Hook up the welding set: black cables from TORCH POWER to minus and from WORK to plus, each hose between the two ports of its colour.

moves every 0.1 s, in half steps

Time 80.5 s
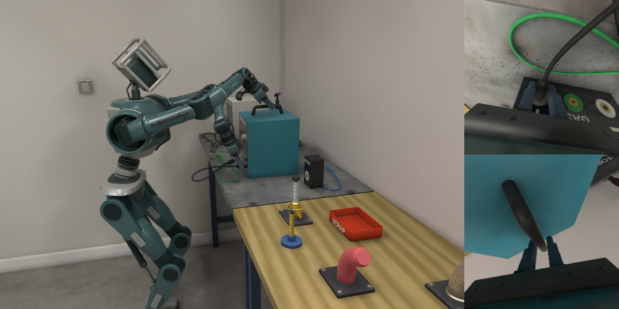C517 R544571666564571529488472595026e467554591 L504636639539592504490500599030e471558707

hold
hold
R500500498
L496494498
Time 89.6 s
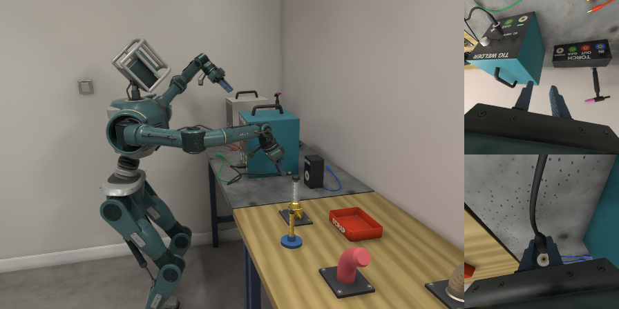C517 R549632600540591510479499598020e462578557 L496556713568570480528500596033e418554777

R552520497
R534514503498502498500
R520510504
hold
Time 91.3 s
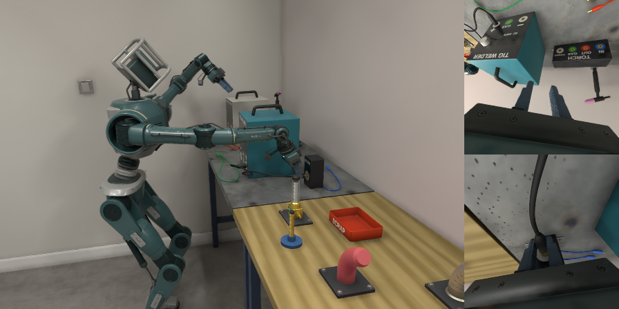C517 R565635601539592509480499598020e470581582 L496556713568570480528500596033e418554777

R517500504500500498500
Re501496550
R508500501e501498526
hold
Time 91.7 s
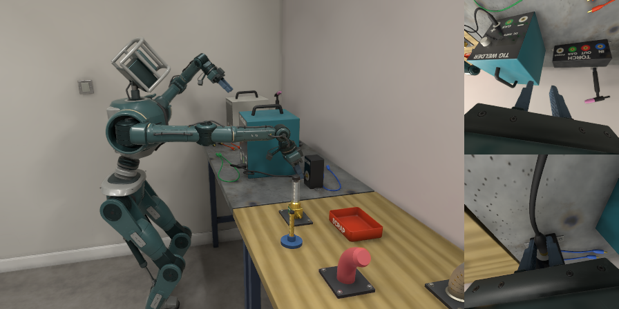C517 R566635602538592509480499598020e470581592 L496556713568570480528500596033e418553777

hold
hold
hold
R498496498
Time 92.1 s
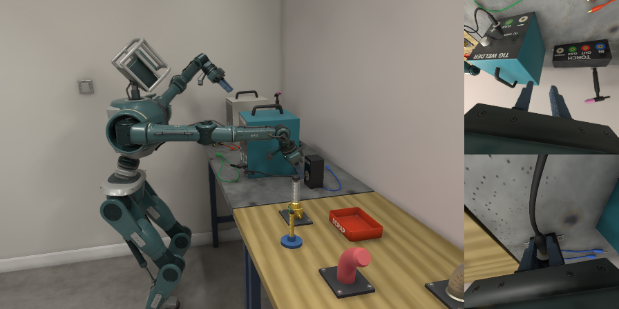C517 R566635602539592508480500598020e470581593 L496556713568570480528500596033e418553777

R486498497
R478498496500498500500
R473498495e490494445
R480500496e494488458
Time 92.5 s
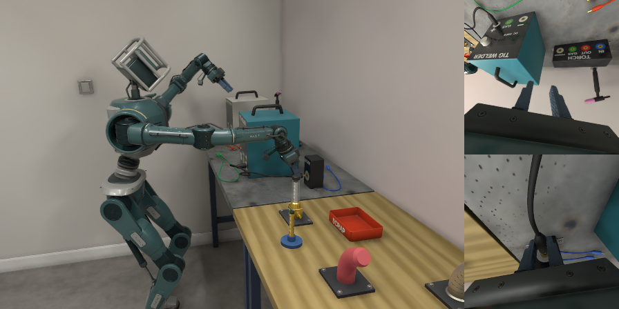C517 R562635601539592508479500598020e469581577 L496556713568570480528500596033e418553777

R483502496e495492466
R488500497
hold
hold
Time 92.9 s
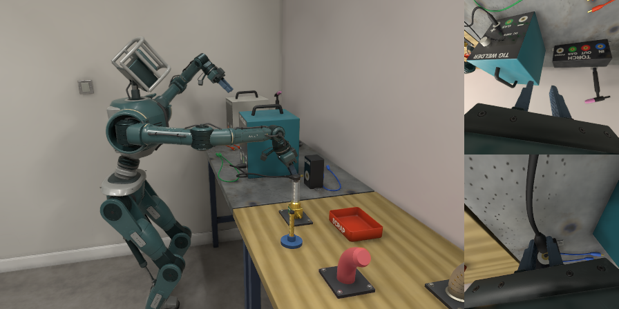C517 R560635601539592508479500598020e468580572 L496556713568570480528500596033e418553777

hold
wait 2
R500500496500502500500 B500500502
R497500488 B500500504
R494500482500502500500 B500499507
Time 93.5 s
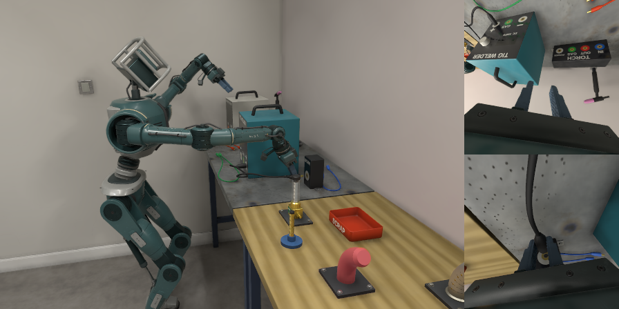C517 R560635601539592508480500598020e468580571 L496556714568570481528500596033e417553777

R494500477500504500500 B500499510
R491500469500506500500 B500498513
R488500465500506500500 B500498516
R488500459500506500500 B500498518
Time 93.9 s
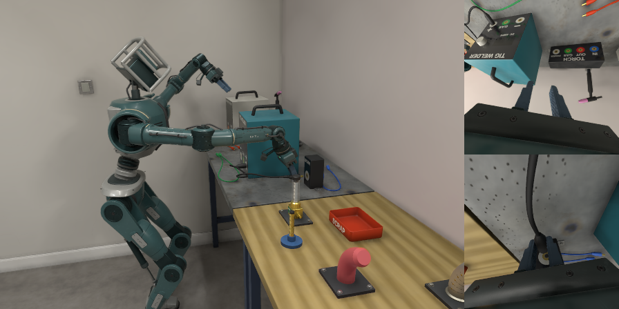C517 R560635600539592509480499598020e469580568 L493556717569570483524500597033e412553778

R485500455500508500500 B501498519
R483500451500508500500 B501498521
R483500449500508500500 B500498522
R483500449498508500500 B500498523
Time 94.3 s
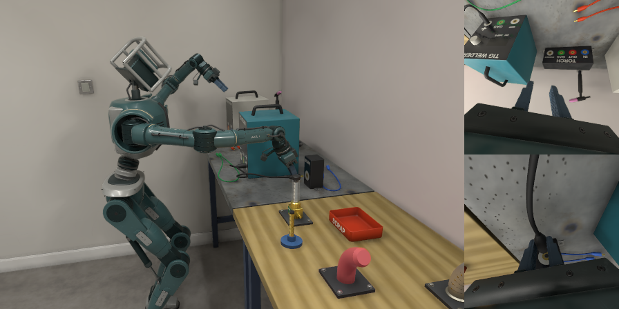C517 R560636600539592509480499598020e471579563 L489556723570571487518500598033e404553778

R483498449498510500500 B500498523
R485500449500510500500e482492460 B500497522
R485500449500508500500e484490461 B500497521
R485500451500508500500 B501498521
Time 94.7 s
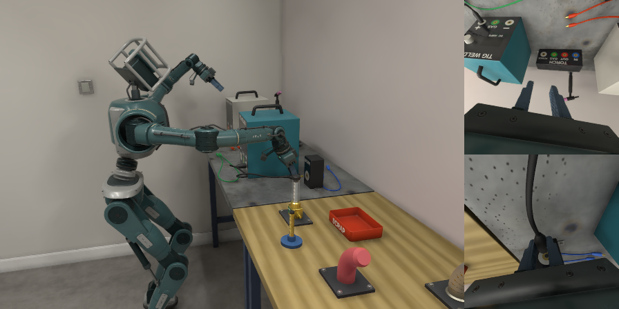C517 R560635600539592508480500598020e473578559 L484556729571570492511500599033e396554779

R486500457500506500500 B501498520
R488500463500506500500 B500498518
R488500465500506500500 B500498515
R489500471500504500500 B500499513
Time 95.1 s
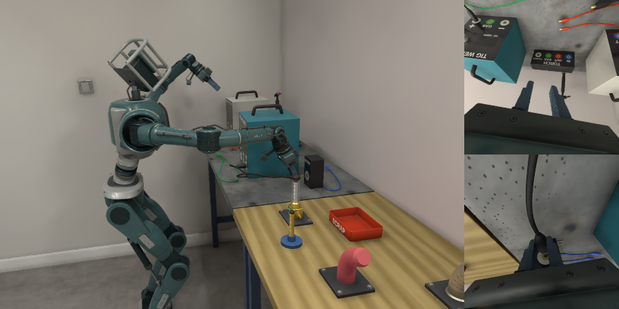C517 R560635601539592509480500598020e475578557 L479556734571570496506500600033e389554778

R494500477500504500500 B500499510
R496500484 B500500508
R497500490500502500500
hold
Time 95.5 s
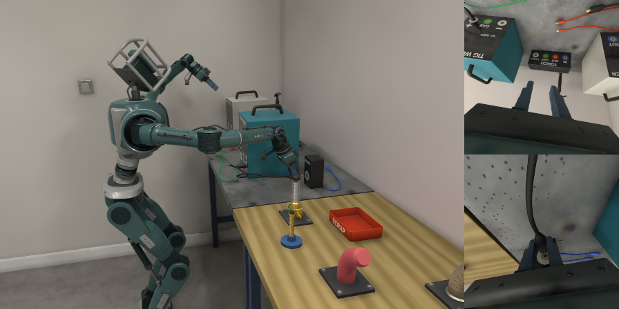C517 R560635601539592509480499598020e476578556 L477556736571570498503500600033e386554778

hold
hold
hold
R506500499
R514500501500500498500
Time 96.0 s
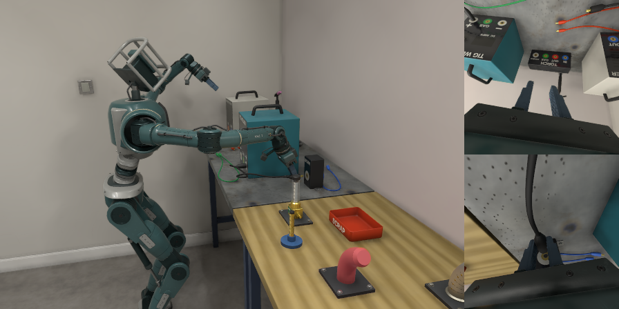C517 R561635601539592509480499598020e476578556 L477556736571570498504500600033e386554778

R516500502
R516500502
R514500503
R514500503
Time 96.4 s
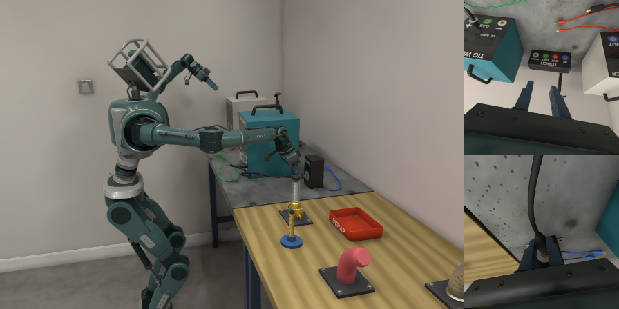C517 R564636601540591509480499598020e477579559 L477556736571570498504500600033e386554778

R516500502498500498500
R516500502
R512500503500500498500
hold
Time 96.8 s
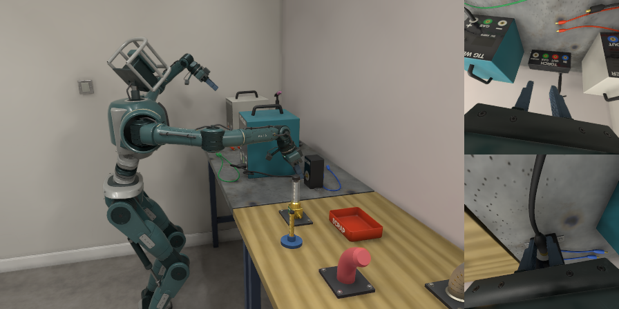C517 R566636602539592508480500598020e478579562 L477556736571570498504500600033e386554778

hold
hold
R504500500
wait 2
R512500503
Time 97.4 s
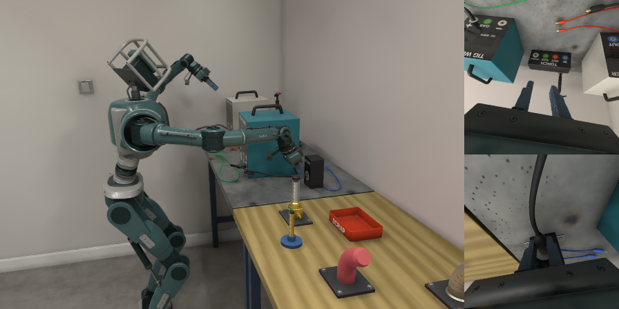C517 R567636602540591508480500598020e479579562 L477556736571570498504500600033e386554778

R520500504
R524500504502500496500
R529502505501500492500
R528502503
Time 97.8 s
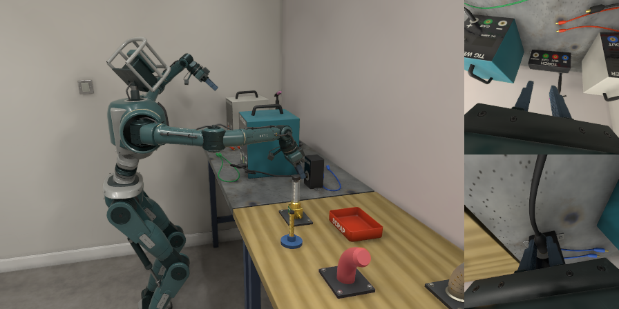C517 R568636602540591508480500598020e480580565 L477556736571570498504500600033e386554778

R524500504
hold
R520500502
R514500503502500496500
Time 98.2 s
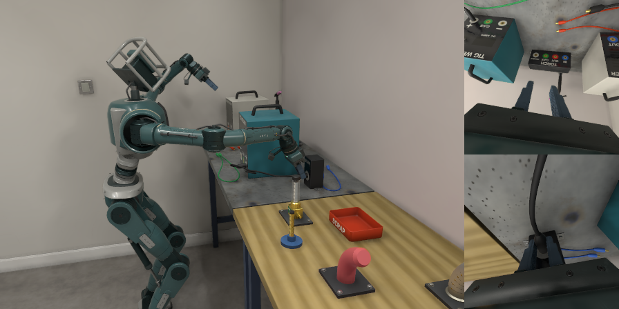C517 R568636602540591508480500598020e480580565 L477556736571570498504500600033e386554778

R508500501
R502500500500500498500
R496500498
hold
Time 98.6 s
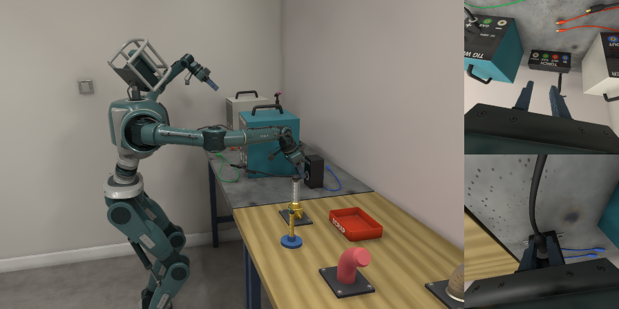C517 R568636602540591508480500598020e479579563 L478556736571571498503500600033e386554778

R496500500500498500500
hold
hold
R496500500500500502513
hold
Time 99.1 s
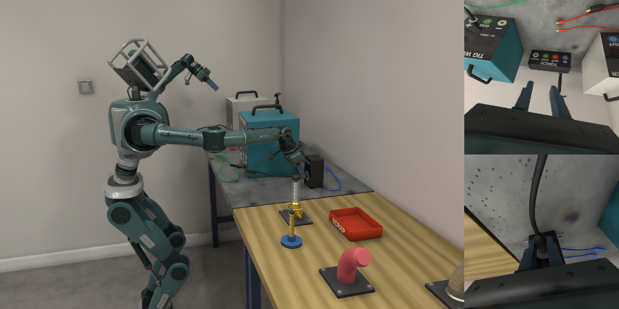C517 R568636602540591508480500598024e479580563 L477556736571571498504500600033e386554778

hold
hold
R498498498 L500502500500500500497
R492490497 L502508496500496500500
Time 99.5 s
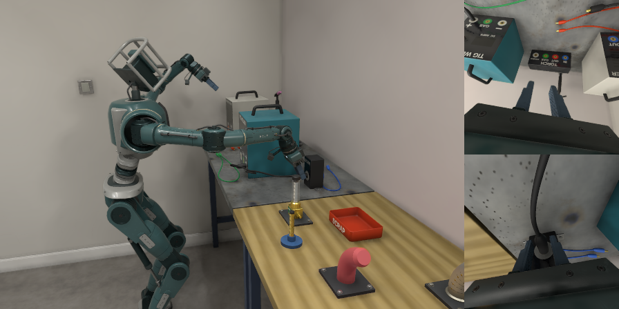C517 R567636602540591508480500598033e479579563 L477556736571570498504500600030e386554778

R481478496 L503518492498490502500
R467458495 L506534481496480504500
R455440492500500498500e475468452 L507550473495472507500
R445430493502496496500e468464445 L509560469495468509500
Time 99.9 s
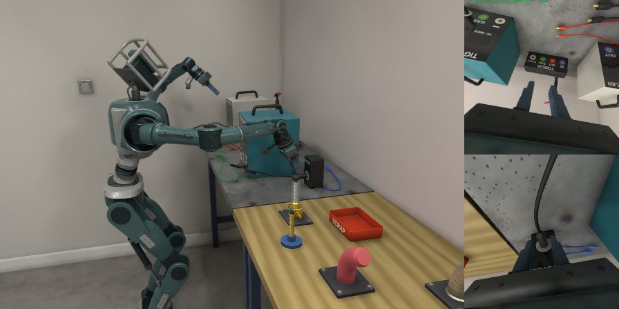C517 R561627601540591508480500598033e475575556 L478563732569572505490502599030e389552777

R440424498501494494500 L509564469495466509500
R434418505503492492500 L509566467495464509500
R433414509503490490500 L509566465495462509500
R435414509503488488500 L509564465493462507500e559470470
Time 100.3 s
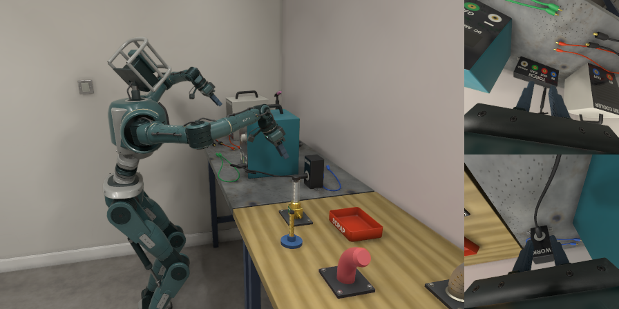C517 R547609601546588512474500597033e467569544 L480577725561577520464505593030e400546773

R435414509505488487500 L509566467492464505500e559474466
R433412509505490487500 L509566465492464505500
R433412511505490487500 L506566463492464505500
R435414511505488489500 L509564465490462505500
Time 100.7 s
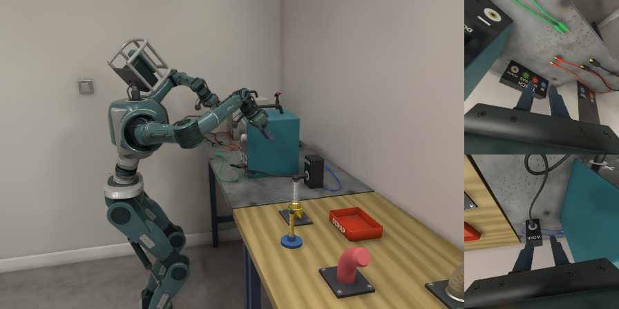C517 R533590603554582519467500594033e459566536 L482592717551580530441508580030e414542765

R433412511505488489500e467482475 L509564465490462503500
R433412511505488487500e470478481 L508566463490464503500
R433414511505490487500 L508566463490464501500
R439420510505490489500 L508566463490464501500
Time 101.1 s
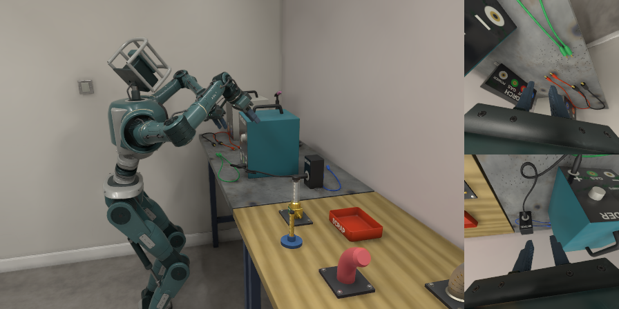C517 R519571605559576526459500591033e453562532 L484606709540584537421512560030e429543755

R446428507505490491500 L510566463490464501500e558520452
R456442506503492494500 L510566461490464499500
R466456505503494494500 L508564461492466499500
R476470504 L508562463492466499500
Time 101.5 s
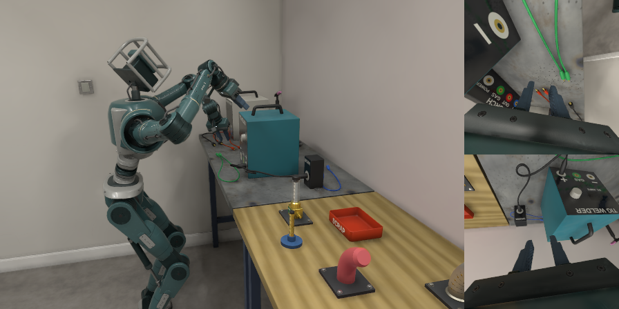C517 R509558607562572532454500589033e450560531 L486621700530587540408515536030e441549745

R486482501502498498500 L509558467492468499500
R494492503 L507548471492474499500
L506536477494482499500
L503524486496488498500
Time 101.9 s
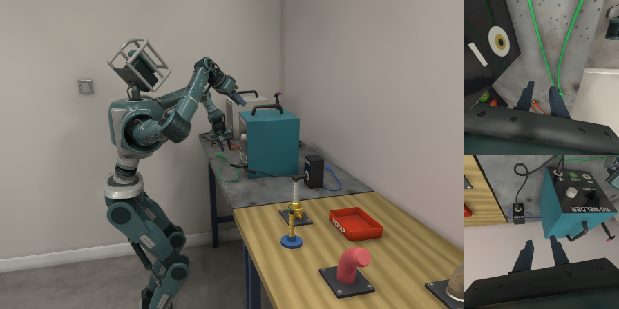C517 R507556607562571533453500588033e450559531 L487631694522589540403517516030e448556738

L501514492498492498500
L502506496
hold
hold
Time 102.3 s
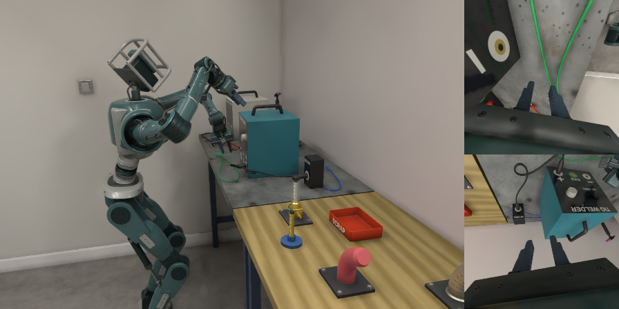C517 R507556607562571533453500588033e450559531 L487633693521589540402518512030e449557737

hold
hold
L502510500500498502494e503500494
L504524500500496502500
L504538498500494502500
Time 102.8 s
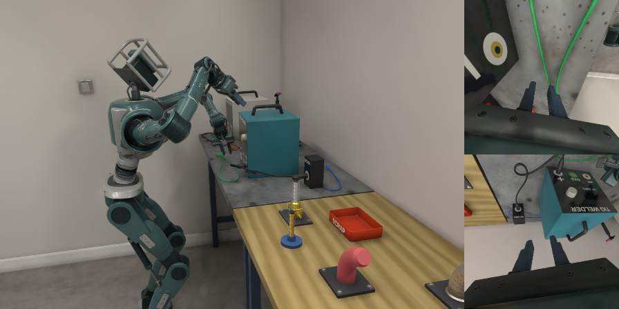C517 R507556607562571533453500588033e450559531 L488637692519589541402517510024e450558736

L504544500500492502500
L502538502500494502500
L501528508500496502500
L494514521498494504500
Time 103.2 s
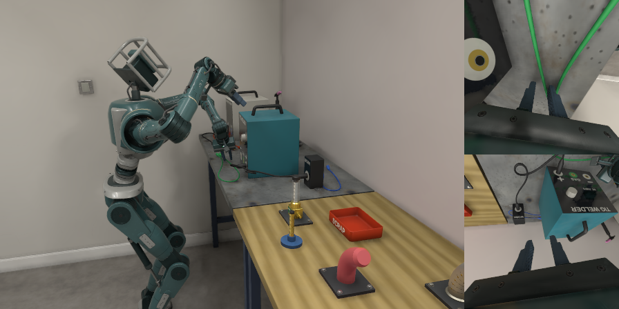C517 R507556607562571533453500588033e450559531 L488644693516590541401515506024e452563734

L489504533499492506500
L488502541499490508500e487498527
L486502546501488508500e485494528
L484500546501486508500
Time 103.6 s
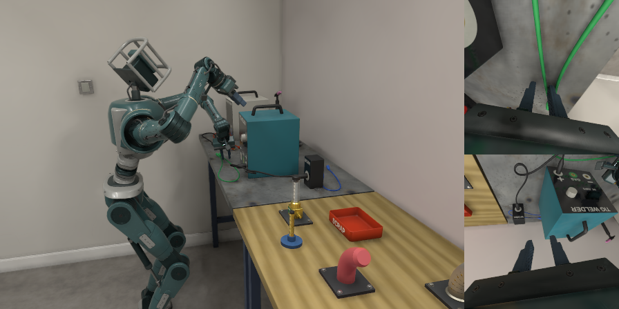C517 R507556607562571533453500588033e450559531 L485645703507590542400509497024e449563740

L482500544499488508500
L480502542499490508500
L480502540501490508500
L480502536501490508500
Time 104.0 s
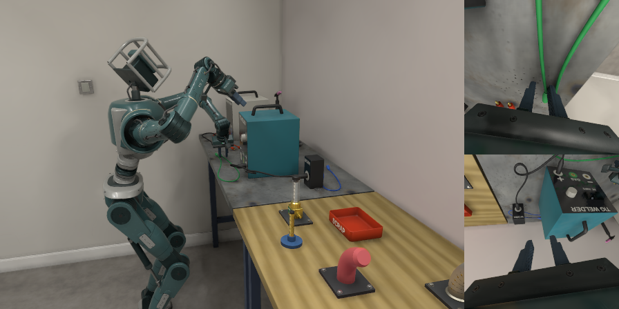C517 R507556607562571533453500588033e450559531 L481645712498591542401503489024e445564747

L479502534499490506500
L485500528498492504500
L492500517
L497500508500498502500
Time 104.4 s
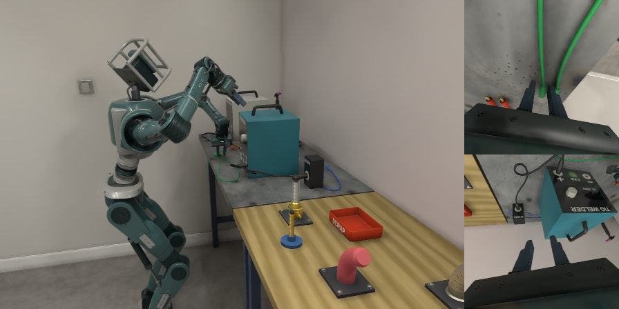C517 R507556607562571533453500588033e450559531 L478645717494591541401500485024e442564751

L498500502
hold
hold
hold
L509498505
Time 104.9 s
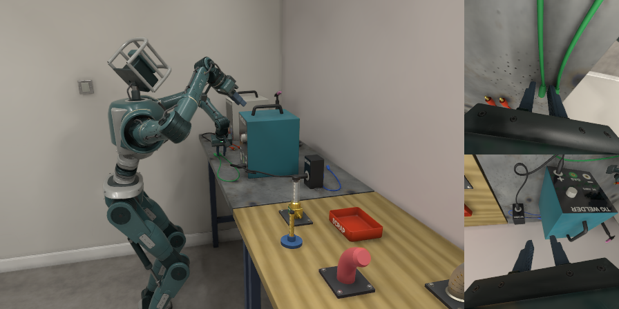C517 R507556607562571533453500588033e450559531 L478645717493591541401500484024e442564751

L515494513
L513484509e500486496
L504474500502498500500
L489466493504496502500
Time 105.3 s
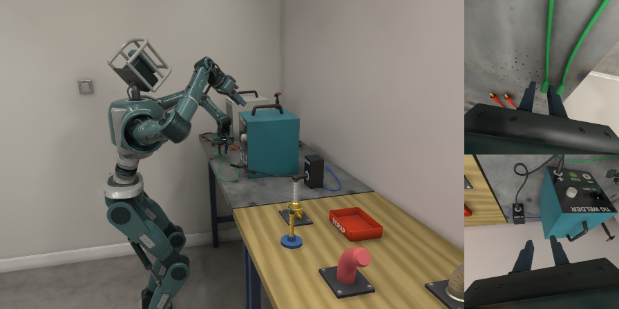C517 R507556607562571533453500588033e450559531 L481642718493590542401500484024e442562751

L475462488506496501500
L461470488506496501500
L454482486504496500500
L461490492502496500500
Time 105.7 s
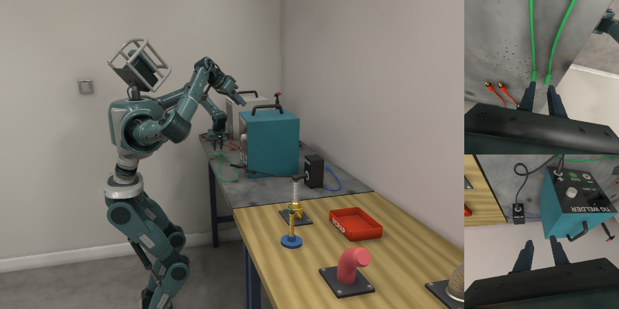C517 R507556607562571533453500588033e450559531 L473636716491589545402500481024e440558751

L476494496502496502500
L490498499
L498500498
hold
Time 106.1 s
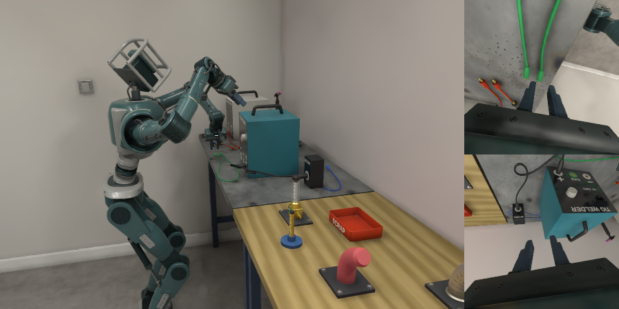C517 R507556607562571533453500588033e450559531 L470635715490588546402500479024e440558752

hold
hold
L500504502498506500500
L500510504496512498500
L503520508492518499500
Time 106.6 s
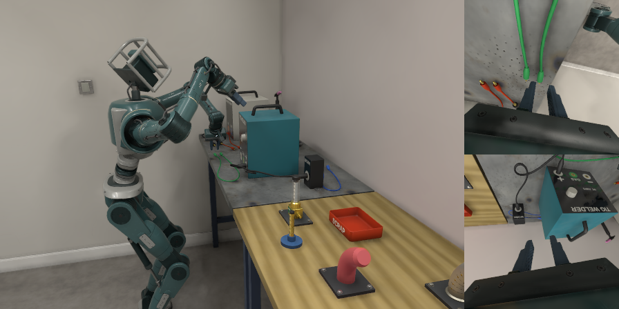C517 R507556607562571533453500588033e450559531 L470636716492589545401500483024e439558753

L505530510490520499500
L503538512494516499500
L501540512498508498500
L501532508e500510504
